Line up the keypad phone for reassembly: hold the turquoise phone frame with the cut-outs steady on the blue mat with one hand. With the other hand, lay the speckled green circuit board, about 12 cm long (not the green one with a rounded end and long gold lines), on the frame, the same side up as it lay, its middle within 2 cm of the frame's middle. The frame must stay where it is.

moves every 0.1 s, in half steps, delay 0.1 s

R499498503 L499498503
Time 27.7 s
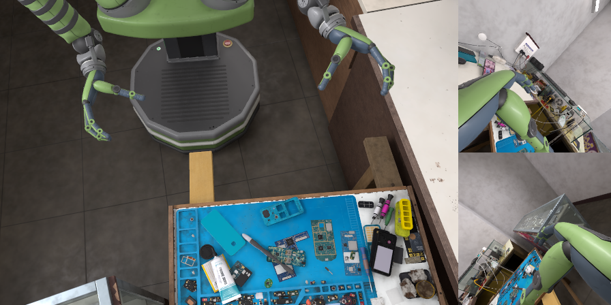C565 R426719380579522443441505419118t515472641i523610644m506610644e362623448 L566689380488527404402511516118t515527641i523390644m506390644e550610500

Li499500500m500502500
Li497500500m499521499
Li495500500m498554481
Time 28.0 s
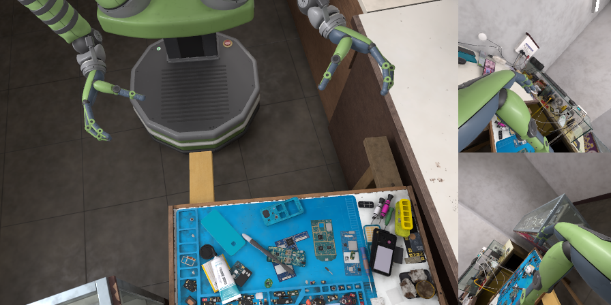C565 R426719380579522443441505419118t515472641i523610644m506610644e362623448 L566689380488527404402511516118t515528641i522390644m506392644e550610501

Li494500500m500567457
Li495500500m502549443
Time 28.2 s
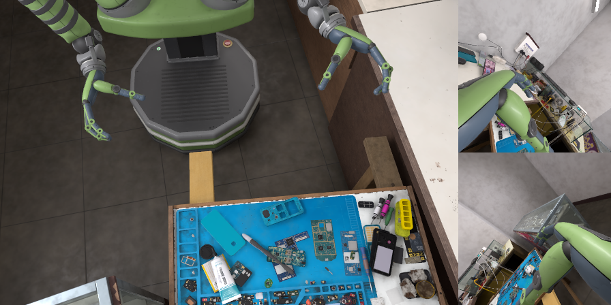C565 R426719380579522443441505419118t515472641i523610644m506610644e362623448 L566689380488527404402511516102t515528641i519390644m504433632e550610501

Lm502521460
hold
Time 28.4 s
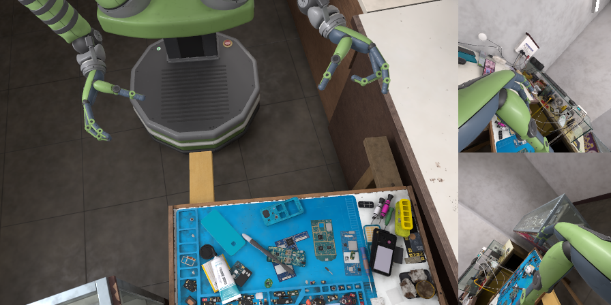C565 R426719380579522443441505419118t515472641i523610644m506610644e362623448 L566689380488527404402511516087t515528641i516390644m506462601e550610501

Lm500501494
Rt500501500 Lt500499500i500501500
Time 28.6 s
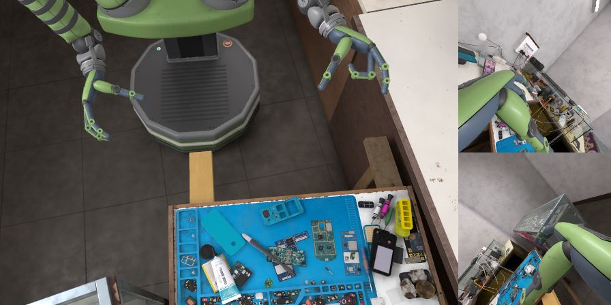C565 R426719380579522443441505419118t515472641i523610644m506610644e362623448 L566689380488527404402511516085t515528641i515390644m506467583e550610501

R505500496t500506502i500494500m500494500 L494502494t500494502i500506500
R515504489501498502500t500511502i500488500m500488500 L488510483503500501500t500489502i500512500
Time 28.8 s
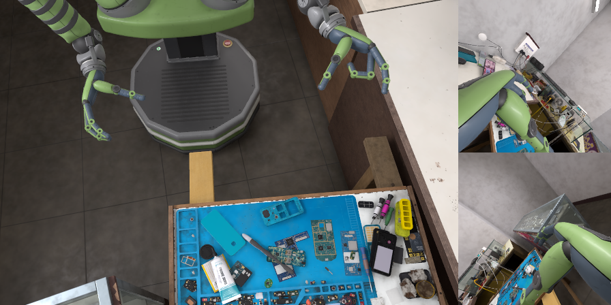C565 R426719380579522443441505419118t515473641i523610644m506610644e362623448 L566689380488527404402511516084t515527641i515390644m506467581e550610501

R532510475501496504500t500511504i500488500m500488500 L476522464506498505500t500489504i500512500
R547514464504494507500t500512501i500488500m500488500 L465534444510496505500t500488501i500512500
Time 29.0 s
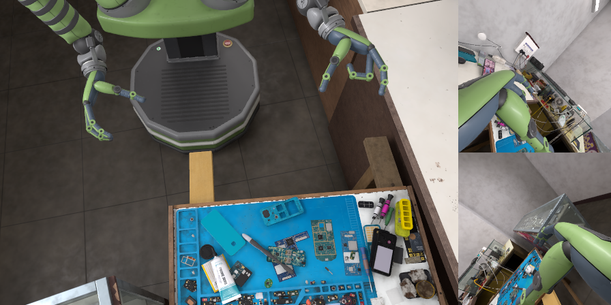C565 R427720379579523444441505419105t515481643i523601644m506601644e363624446 L565691378488527405402511516071t515519643i515399644m506467581e552612497

R562518451505492509500t500509499i500488500m500488500 L454544429513496506500t500491499i500512500
R570520444506490511500t500505498i500488500m500488500 L449552418515496508500t500495498i500512500
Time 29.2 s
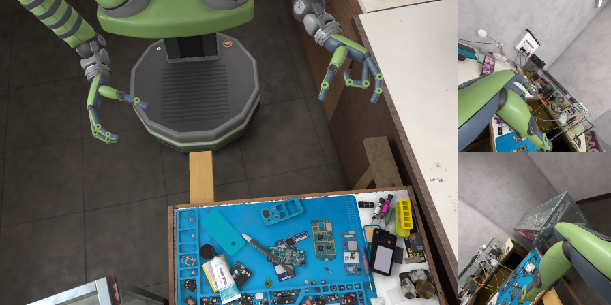C565 R432721375580525446443504418090t515488645i523594644m506594644e366625444 L562694372488530405401508515060t515511645i515406644m506467581e554615491

R575524440506488511500t500505500i500489500m500488500 L445556413515496508500t500495500i500512500
R575524440506488513500t500506501i500495500m500495500 L442558409517494507500t500494501i500505500
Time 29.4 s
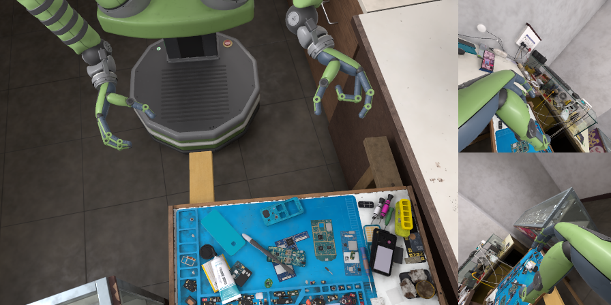C565 R439724370581529449446504416080t515491644i523586644m506586644e370627440 L557700365489534407401505514054t515509644i515415644m506467581e556619483

R577524440506488513500i500496500m500496500 L442558409518494509500i500505500
R575524440506488513500t500507499 L442558411518494509500t500493499
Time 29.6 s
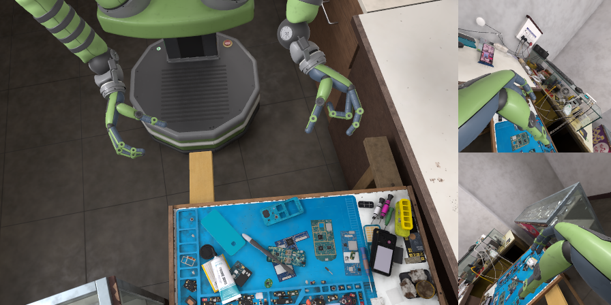C565 R446727364582533453449504414073t515493645i523582644m506582644e374629437 L552705356490539409401502512049t515507645i515419644m506467581e556624473

R575524440506488513500 L445560413518496509500
R575526440507488515500t500505501i500495499m500497499 L445562413519496508500t500495501
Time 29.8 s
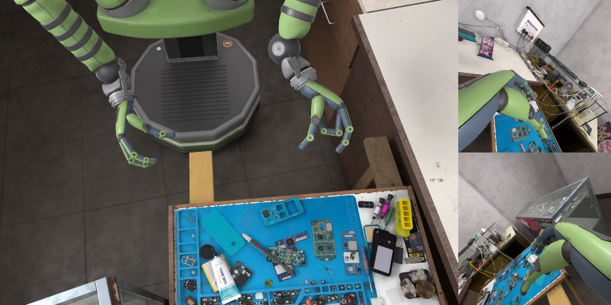C565 R451729360582536456451504413069t515497644i523581644m506581644e376631436 L548710350490543410401499511045t515503644i515421644m506467581e556626469

R575526438507486517500t500502500i500500499m500499500 L447562412520494510500t500495501e479566408
R577526438507484517500t500504501i500498500m500499500 L447562412521492512500t500499500i500501500e475568409
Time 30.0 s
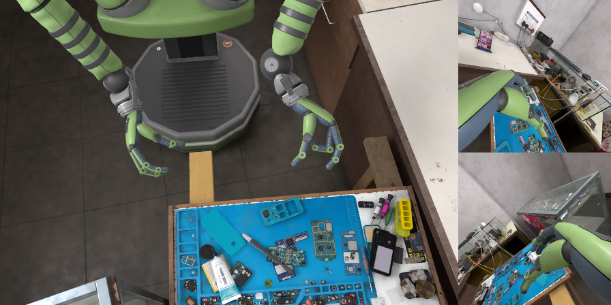C565 R460732353582542461456503410063t515500645i523578643m506579643e383634432 L542717340490549414401495509042t516501645i515421644m506467580e553634456

R575528438507484517500t500501500i500503500m500501500 L447564414523492512500t499498501i500504500m500500498e470572411
R575528440510484518500i500502501m500501500 L447566414523494512500t499498500i500501500m500500501
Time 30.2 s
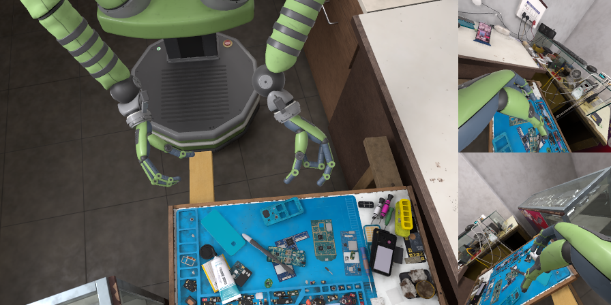C565 R467735348582547467460504408062t515501645i523578643m506579644e388637429 L537724332490554417401490506041t516500645i515422644m506467580e550640448

R574530441510482520500 L450568415525494513500t499497501i500502500m501500500
R573530439511480522500 L452570415525492513500t500498500i500498500m500500501
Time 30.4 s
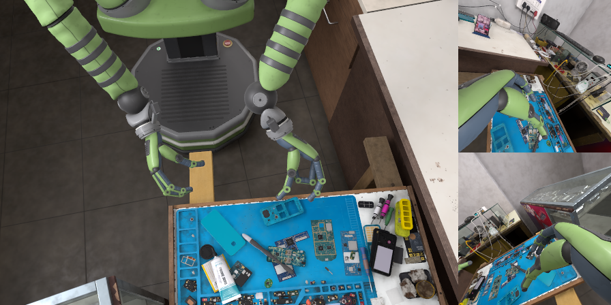C565 R472737344581551471464504407063t515501645i523580643m506580643e390639428 L534729326490559420401487504039t515498646i515424644m506466580e549644444

R570532442511478522500 L455572418528490514500t500499500
R563532446512478524500 L456578420530490516500
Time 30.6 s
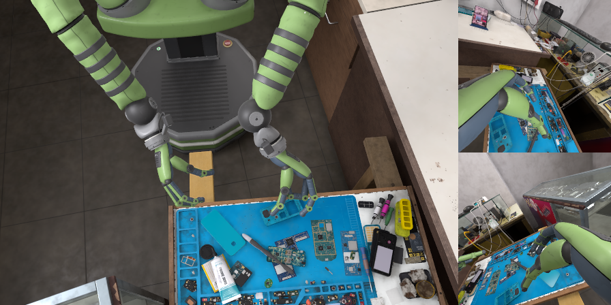C565 R479741338579557478469505405064t515501645i523581644m506580644e396643425 L530735318489565425401483500038t515497646i515423644m507466580e544651437

R549530457509480522500 L463574430530490516500
R538522469509482520500 L472564444528492514500
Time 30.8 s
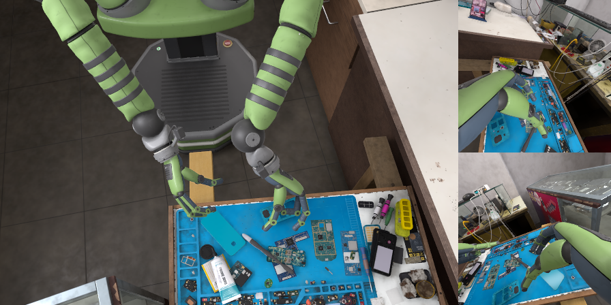C565 R486745332575565488478508403064t515501645i523581644m506580644e404649423 L524745309487573433403477494039t515498645i515422644m506466581e536665427

R522516478507486517500 L483548461523494512500
R515508487506490511500 L490532476516496510500
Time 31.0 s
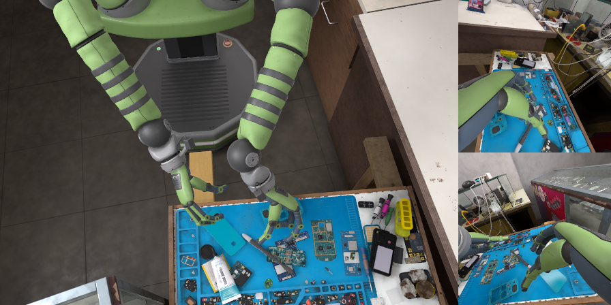C565 R488747330572569493481509402064t515501645i523581644m506580644e406651422 L522750306486577438404475490039t515498645i515422644m506466581e533670424

R505506494 L494518489508498506500
R500502500501498502500
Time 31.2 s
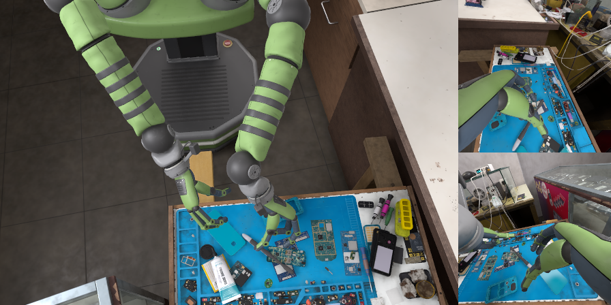C565 R490749329569572497485510402064t515501645i523581644m506580644e409653421 L521754303484580442405472487039t515498645i515422644m506466581e530676422

hold
hold
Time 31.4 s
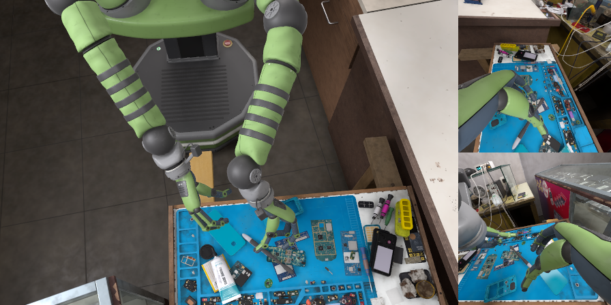C565 R490749329569573498486511402064t515501645i523581644m506580644e409654421 L521755303483581443405471486039t515498645i515422644m506466581e529678421

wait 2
L501496502
R499496503 L499494504
hold
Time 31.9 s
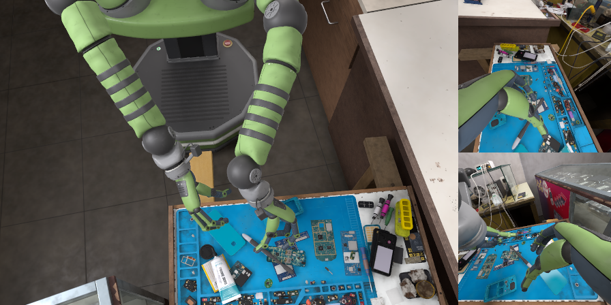C565 R490749329569573498486511402064t515501645i523581644m506580644e409654421 L521755303484581443405471487039t515498645i515422644m506466581e529678421

hold
hold
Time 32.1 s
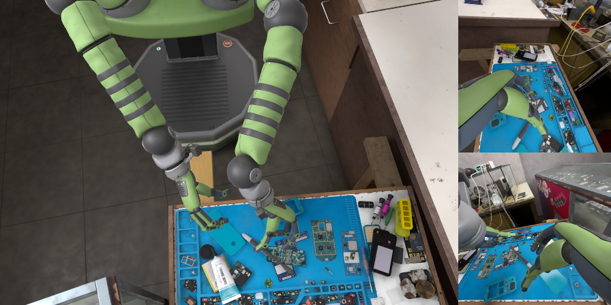C565 R490749329569573498486511402064t515501645i523581644m506580644e409654421 L521755303484581443405471487039t515498645i515422644m506466581e529678421

hold
R499508503e502514499 L499508503e495522497
R499524503e502532499 L499524503e495538497
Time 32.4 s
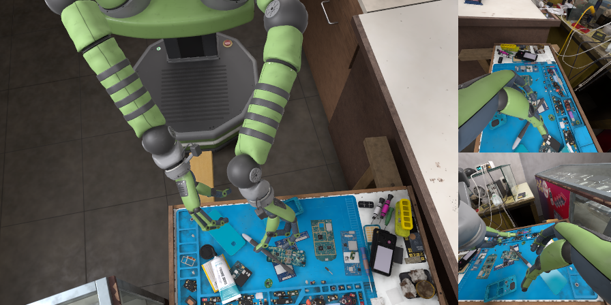C565 R490749329569573498486511402064t515501645i523581644m506580644e409654421 L521755303484581443405471487039t515498645i515422644m506466581e529678421

R498544501e502550499 L501544502e495556497
R498554501e501560497 L500554500e495564497
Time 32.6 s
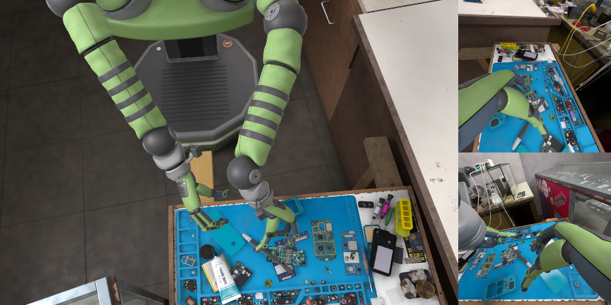C565 R490753329569573498485511402064t515501645i523581644m506580644e409658421 L521759303484581443405471486039t515498645i515422644m506466581e529682421

R499562503e503564495 L498560501500500500500e494568495
R499562503e502564493 L499562503e494566495
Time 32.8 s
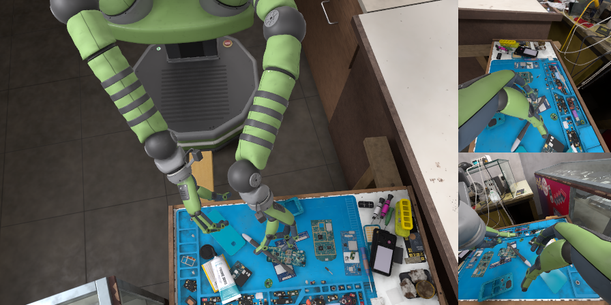C565 R490757329569573498485511402064t515501645i523581644m506580644e409661421 L521763303484581443405471486039t515498645i515422644m506466581e529685421

R501556502e501560496 L499556503e497562497
R500546500e499554498 L499546503e497556499
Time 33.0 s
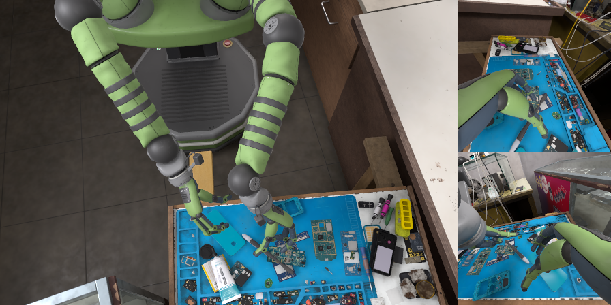C565 R490763329569573498486511402064t515501645i523581644m506580644e409666421 L521769303484581443405471486039t515498645i515422644m506466581e529691421

R501532502e501544502 L499530503e497546499
R499514503
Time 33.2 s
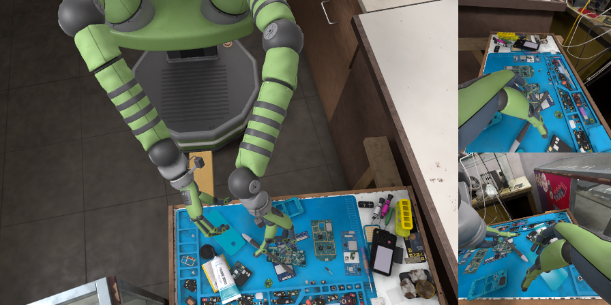C565 R490768329569573498485511402064t515501645i523581644m506580644e409673421 L521774303484581443405471486039t515498645i515422644m506466581e529697421

hold
hold
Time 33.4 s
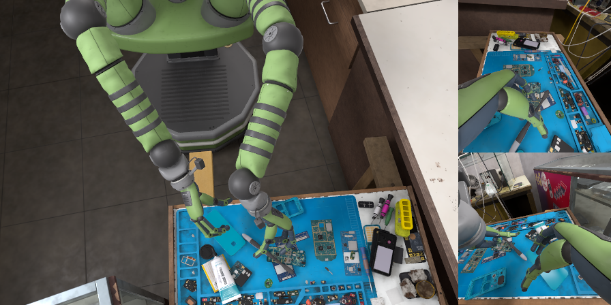C565 R490769329569573498486511402064t515501645i523581644m506580644e409674421 L521774303484581443405471486039t515498645i515422644m506466581e529698421

L499500503
hold
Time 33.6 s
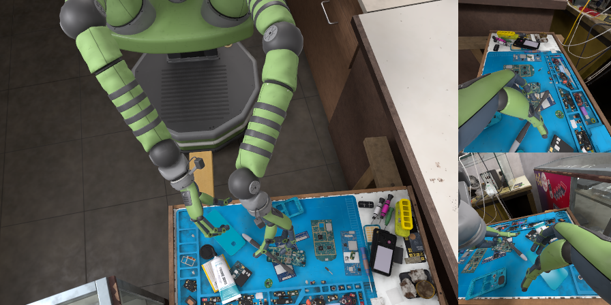C565 R490769329569573498486511402064t515501645i523581644m506580644e409674421 L521775303484581443405471486039t515498645i515422644m506466581e529698421

hold
L501504502
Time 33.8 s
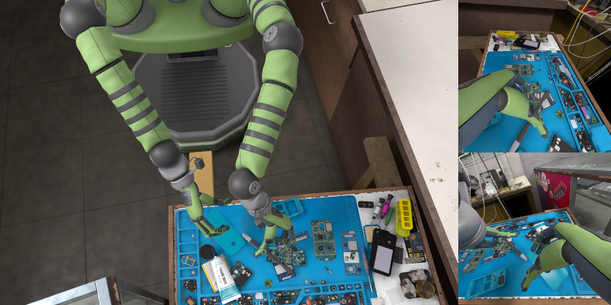C565 R490769329569573498486511402064t515501645i523581644m506580644e409674421 L521775303484581443405471486039t515498645i515422644m506466581e529698421

L501510502
L501520502
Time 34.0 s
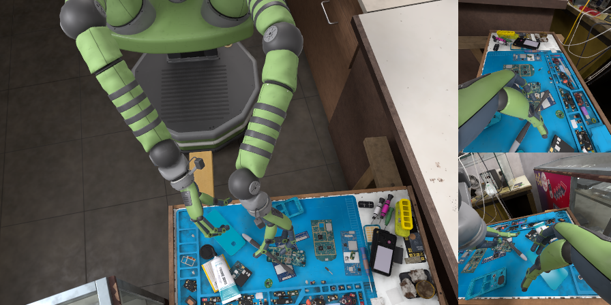C565 R490769329569573498486511402064t515501645i523581644m506580644e409674421 L521775303484581443405471486039t515498645i515422644m506466581e529698421

L499526503
L499526503
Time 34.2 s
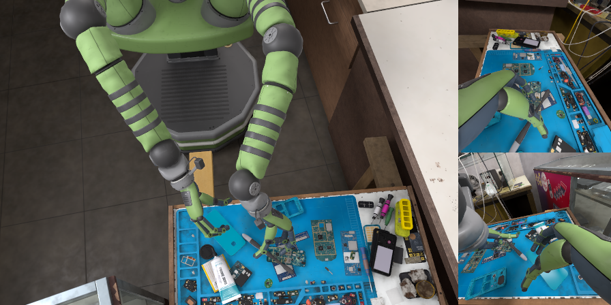C565 R490769329569573498486511402064t515501645i523581644m506580644e409674421 L521777303484581443405471486039t515498645i515422644m506466581e529699421

L499522503
L501516502
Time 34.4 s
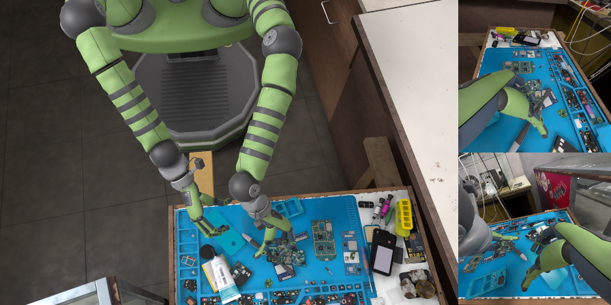C565 R490769329569573498486511402064t515501645i523581644m506580644e409674421 L521780303484581443405471486039t515498645i515422644m506466581e529701421

L501512502
L501508502
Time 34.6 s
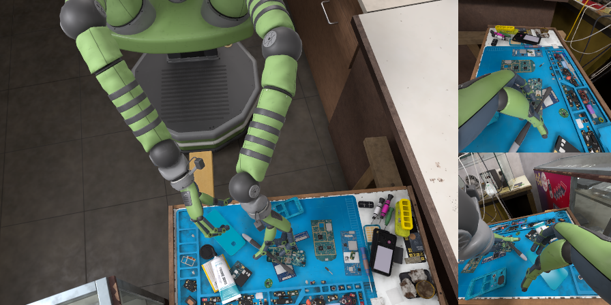C565 R490769329569573498486511402064t515501645i523581644m506580644e409674421 L521782303484581443405471486039t515498645i515422644m506466581e529702420

L499506504500502500500
L501506508500506500500
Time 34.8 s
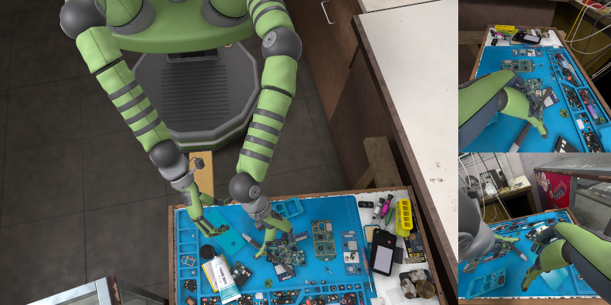C565 R490769329569573498486511402064t515501645i523581644m506580644e409674421 L521782303484581443405471486038t515498645i516423644m506466581e529702420

L502504512500512500500
L503504516500514500500i499497501
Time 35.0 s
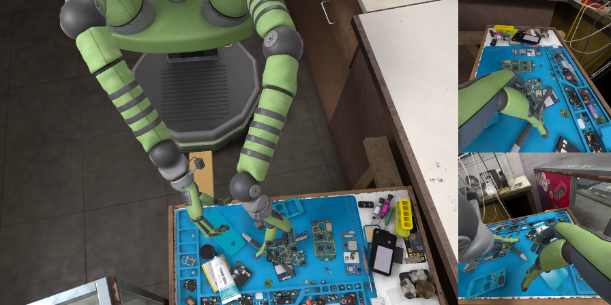C565 R490769329569573498486511402064t515501645i523581644m506580644e409674421 L521782304482581444405472489038t515498645i516424643m506466581e530701421

L503502516500514500500
L502502512501510502500i498496501
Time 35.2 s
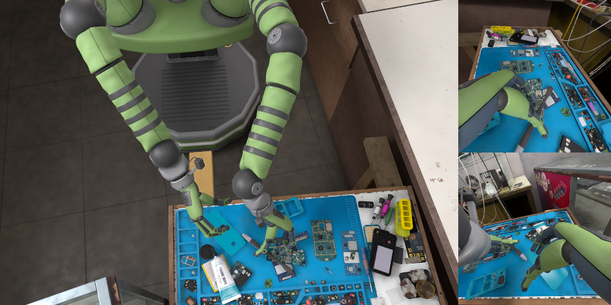C565 R490769329569573498486511402064t515501645i523581644m506580644e409674421 L522782305480581444404472494038t515498645i516424644m506466581e533699422

Li498495501
hold
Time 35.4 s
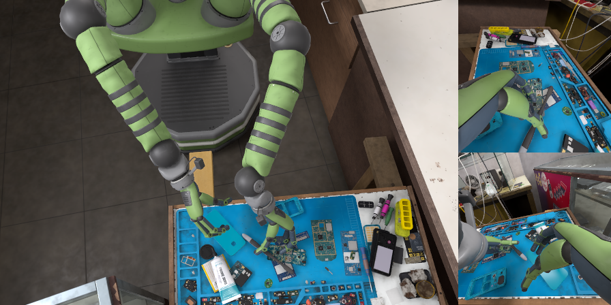C565 R490769329569573498486511402064t515501645i523581644m506580644e409674421 L522782305479581445404472496038t515498645i515424644m506466581e534698423

Li499494500
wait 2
L501504508502504499500
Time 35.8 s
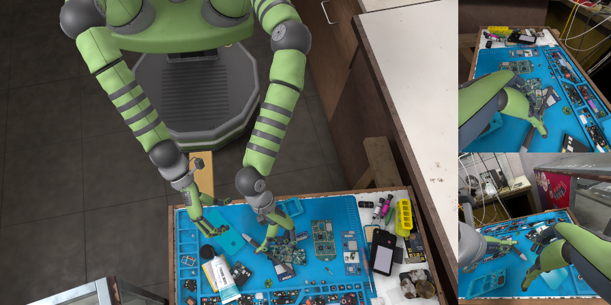C565 R490769329569573498486511402064t515501645i523581644m506580644e409674421 L522782305478581445404472496039t515498645i515423643m506466581e534698423

L502504514502510499500i499494501
L506504519500514500500
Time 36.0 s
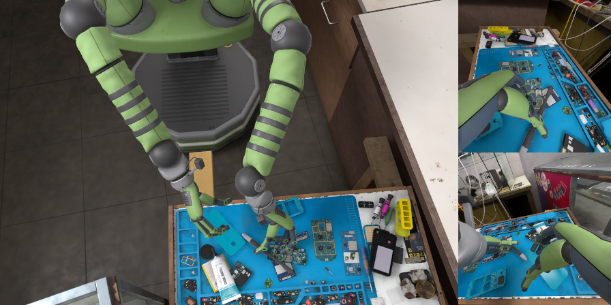C565 R490769329569573498486511402064t515501645i523581644m506580644e409674421 L522782306478581445404472497039t515498645i515422643m506466581e535698423

L507506523501516502500
L510506524501518502500
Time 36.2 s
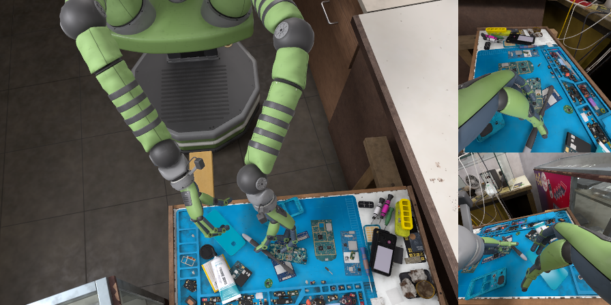C565 R490769329569573498486511402064t515501645i523581644m506580644e409674421 L522782307476581446404472502039t515498645i515422643m506466581e538696425

L508506525503518501500i498495501
L507504523503516501500
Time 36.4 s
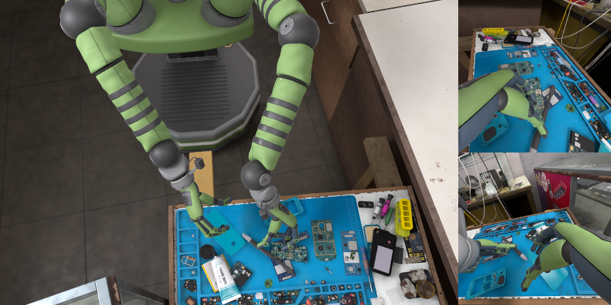C565 R490769329569573498486511402064t515501645i523581644m506580644e409674421 L523782309473581447404472506039t515498645i515422643m506466581e540695425

L504504520501514502500
L502498514
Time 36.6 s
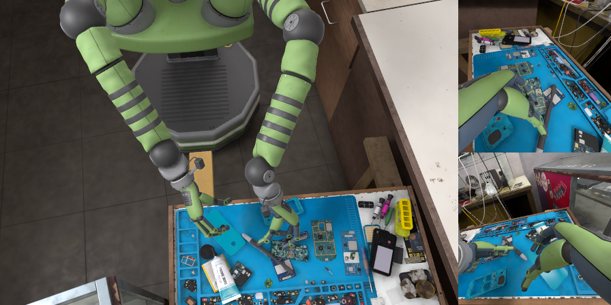C565 R490769329569573498486511402064t515501645i523581644m506580644e409674421 L524782311471581449404472511039t515498645i515421644m506466581e542693427

L501492508
L501482504
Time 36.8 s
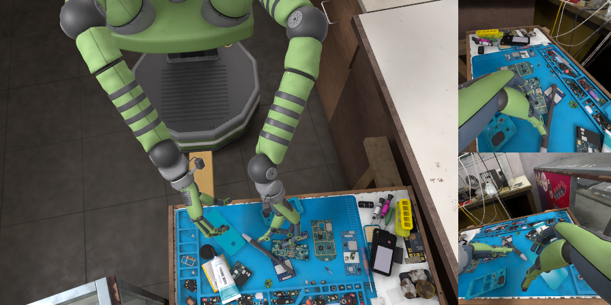C565 R490769329569573498486511402064t515501645i523581644m506580644e409674421 L524782312469581450405472514040t515498645i514420644m506466581e545692428

L504476501
L504476499i501502500
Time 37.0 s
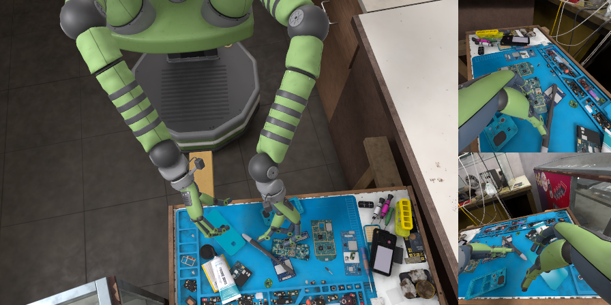C565 R490769329569573498486511402064t515501645i523581644m506580644e409674421 L524781312469581450405472514041t515498645i514418644m506466581e545691428

Li502504500
hold
